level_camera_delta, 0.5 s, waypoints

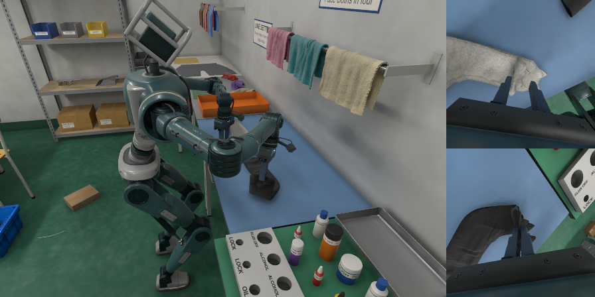R 146 582 756, -12 95 -29, -36 -31 -88, 5. L 6 628 1121, 0 100 0, -55 0 -83, 37. Base. Camera 1472, 0 52 86, 100 0 0

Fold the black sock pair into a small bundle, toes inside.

R519517555482491506501 L500500500 B500500500
